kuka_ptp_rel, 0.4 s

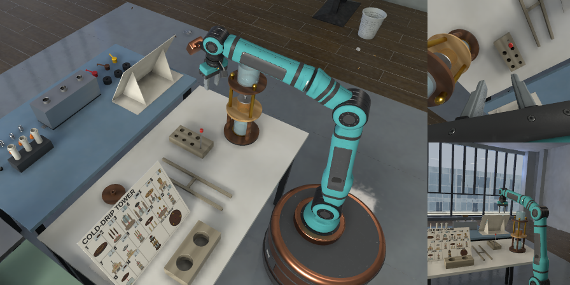R joints -12 3 77 -4 94 28, 680 119 426, 10 -4 -99, 28 96 -1, 42. Base. Camera 39 1045 1340, 37 -55 -75, -82 -58 2

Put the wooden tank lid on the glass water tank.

PTP_REL {A1 -5.51, A2 3.15, A3 1.23, A4 0.84, A5 -7.80, A6 -11.99}
